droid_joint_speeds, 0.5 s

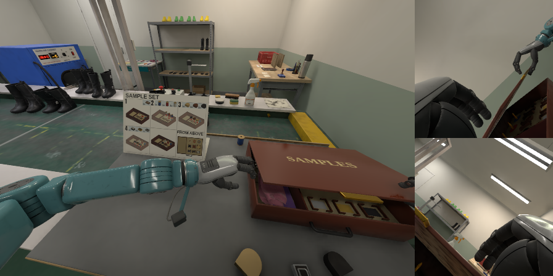R joints 133 147 -114 125 123 -32 -56, 345 -491 182, 75 11 -65, 64 10 76, 24, tips 15 27 124, 21 67 125, 4 67 125. L joints 71 34 -78 125 37 -22 32, 392 -96 173, 18 -67 -72, -18 69 -70, 40, tips 15 -20 124, 21 -74 125, 4 -74 125. Torso joints 292. Base. Head 0 37. Camera 161 0 490, 80 0 -60, 0 -100 0

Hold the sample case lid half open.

[-0.07, 0.00, -0.06, -0.05, 0.26, 0.03, -0.30, 0.76, 0.000, 0.000, 0.000, 0.000, 0.000, 0.000, 0.000, 0.000, 0.000, -0.14, -0.05, 0.04, -0.03, -0.12, 0.05, -0.01, 0.59, 0.000, 0.000, 0.000, 0.000, 0.000, 0.000, 0.000, 0.000, 0.000, 0.000, 0.000, 0.000, 0.000, 0.00, 0.00]
